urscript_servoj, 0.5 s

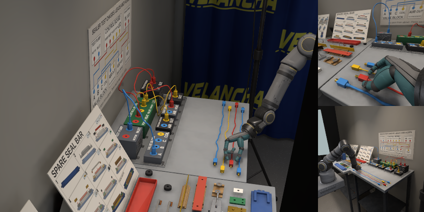R joints 48 46 44 130 -51 -24 48, 459 126 22, 1 71 -70, 100 0 0, 12, tips 12 22 104, 13 56 106, 5 36 62. Torso joints 575. Base. Camera 482 1643 969, 15 -88 -44, -98 -19 3
servoj([0.8355, 0.8097, 0.7755, 2.2684, -0.8952, -0.4143, 0.8307])
rq_move(216)
set_thumb([0.012, 0.022, 0.104])
set_index([0.013, 0.056, 0.106])
set_middle([0.005, 0.036, 0.062])
set_torso([0.575])
set_base([0.000, 0.000, 0.0000])

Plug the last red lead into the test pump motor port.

servoj([0.7728, 0.8272, 0.7358, 2.2550, -0.8370, -0.4349, 0.7828])
rq_move(251)
set_thumb([0.013, 0.028, 0.104])
set_index([0.013, 0.047, 0.105])
set_base([0.000, 0.000, 0.0001])
